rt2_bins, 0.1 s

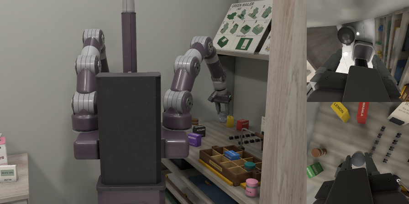R 487 -480 142, 28 -21 -94, -60 -80 0, 41. L 430 162 133, 0 0 -100, 0 -100 0, 94. Base. Camera -1270 -67 605, 97 -2 -22, -2 -100 -1

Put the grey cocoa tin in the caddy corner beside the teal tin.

0 107 130 131 128 128 130 150 128 128 128 128 128 128 0 128 128 128
